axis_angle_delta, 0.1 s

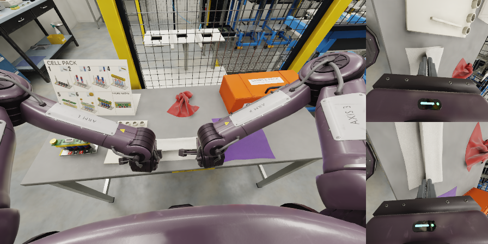R 405 -112 42, 54 0 -84, 84 -2 54, 3. L 411 98 43, 54 0 -84, 84 -3 54, 3. Base. Head -6 53. Camera 130 -7 624, 60 -6 -80, -10 -100 0

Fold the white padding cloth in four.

right position: -0.5 0.0 -0.8; rotation: 0.16 -0.99 -0.01 2.0; gripper: 0.6
left position: -0.6 0.1 -1.0; rotation: 0.01 -1.00 0.04 1.7; gripper: 0.6
base: 0.0 0.0 0.0
